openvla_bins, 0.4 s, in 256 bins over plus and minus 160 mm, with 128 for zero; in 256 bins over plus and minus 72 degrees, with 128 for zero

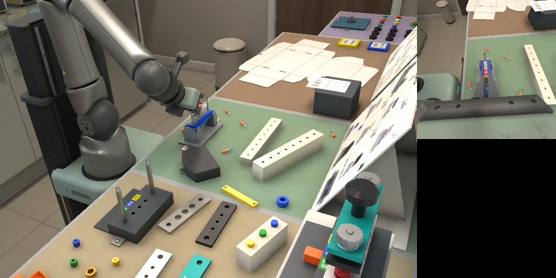R -37 -79 1113, 39 24 89, 88 20 -44, 6. Camera 623, -6 -84 -54

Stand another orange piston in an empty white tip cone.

128 127 128 128 128 128 42
